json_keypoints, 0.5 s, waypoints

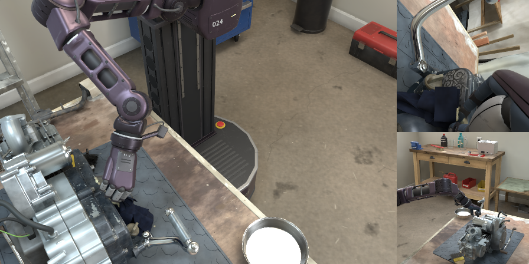R 379 -544 163, -22 -40 -89, 87 -50 1, 0, tips 12 31 104, 14 44 104, 5 36 57, -8 35 51, -18 33 46. Camera 843 -685 851, -53 42 -74, 63 77 -1
{"arm": {"points": [405.0, -496.1, 270.3, 370.2, -538.7, 163.2, 387.5, -548.6, 163.4], "thumb": [12.4, 31.1, 103.7], "index": [14.0, 44.0, 104.4], "middle": [5.3, 36.4, 57.2], "ring": [-8.3, 34.7, 50.8], "little": [-17.7, 33.4, 46.1]}}

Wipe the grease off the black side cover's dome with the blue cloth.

{"arm": {"points": [390.6, -499.0, 272.9, 355.8, -541.6, 165.8, 373.1, -551.6, 166.0], "thumb": [12.7, 33.3, 103.1], "index": [14.1, 42.8, 104.0], "middle": [5.3, 36.4, 57.3], "ring": [-8.5, 34.5, 49.9], "little": [-17.4, 33.4, 46.2]}}
